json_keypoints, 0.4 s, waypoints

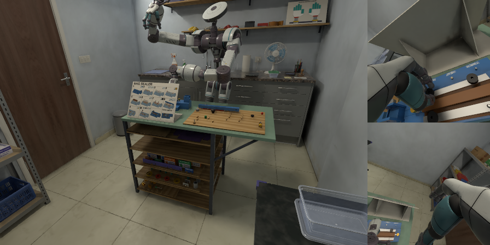R 650 -221 1494, 0 0 -100, 100 0 0, 119, tips 21 -14 152, 30 130 154, 6 130 155. L 657 -61 916, 0 1 -100, -85 -53 0, 16, tips 22 -40 153, 34 -76 155, 9 -77 155. Base. Camera 1834 1043 1395, -70 -58 -41, -63 78 -4
{"right": {"points": [650.1, -220.8, 1614.2, 580.6, -220.7, 1494.2, 719.6, -220.6, 1494.2], "thumb": [21.3, -13.6, 151.9], "index": [30.0, 129.6, 153.6], "middle": [5.7, 130.3, 154.5]}, "left": {"points": [657.5, -63.0, 1035.9, 641.9, -70.9, 915.9, 672.0, -51.8, 916.0], "thumb": [21.6, -40.4, 153.1], "index": [34.1, -75.9, 154.9], "middle": [8.9, -77.0, 154.5]}, "base": [0.0, 0.0, 0.000]}

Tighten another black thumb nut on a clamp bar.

{"right": {"points": [649.7, -220.8, 1614.3, 580.2, -220.7, 1494.3, 719.2, -220.6, 1494.3], "thumb": [21.2, -13.5, 151.9]}, "left": {"points": [656.8, -61.6, 1036.7, 646.2, -61.7, 916.7, 666.8, -58.7, 916.7], "thumb": [21.8, -50.0, 150.4], "index": [33.0, -69.0, 152.4], "middle": [8.7, -71.3, 152.1]}}
